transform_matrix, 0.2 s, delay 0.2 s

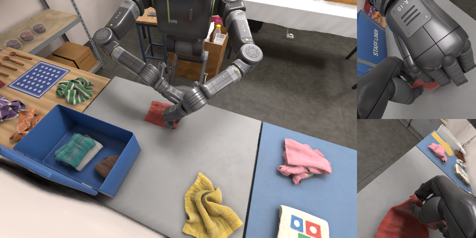R 473 91 852, 0 11 -99, 3 99 11, 5, tips 16 43 122, 20 63 125, 4 62 125, -12 57 122, -27 58 110. L 568 91 851, 1 11 -99, 3 99 11, 4, tips 16 -40 123, 21 -60 125, 4 -58 125, -12 -53 121, -27 -56 110. Base. Camera 965 214 1514, -53 -14 -84, -25 97 0
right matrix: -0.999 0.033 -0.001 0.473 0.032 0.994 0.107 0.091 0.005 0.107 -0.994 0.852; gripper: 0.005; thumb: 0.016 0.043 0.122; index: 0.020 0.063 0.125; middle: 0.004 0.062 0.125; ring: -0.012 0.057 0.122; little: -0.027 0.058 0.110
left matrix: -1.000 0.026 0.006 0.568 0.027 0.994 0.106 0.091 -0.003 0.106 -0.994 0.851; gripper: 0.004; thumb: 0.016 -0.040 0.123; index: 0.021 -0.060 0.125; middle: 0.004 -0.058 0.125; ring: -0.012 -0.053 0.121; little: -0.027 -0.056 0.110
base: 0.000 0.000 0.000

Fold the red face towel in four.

right matrix: -0.999 0.041 0.004 0.468 0.041 0.985 0.167 0.059 0.003 0.167 -0.986 0.857; gripper: 0.000; thumb: 0.017 0.058 0.115; index: 0.020 0.048 0.120; middle: 0.004 0.055 0.123; ring: -0.012 0.057 0.121
left matrix: -0.999 0.036 0.007 0.563 0.037 0.984 0.175 0.056 0.000 0.175 -0.985 0.857; gripper: 0.000; thumb: 0.018 -0.061 0.114; index: 0.020 -0.045 0.120; middle: 0.004 -0.052 0.122; little: -0.027 -0.055 0.110
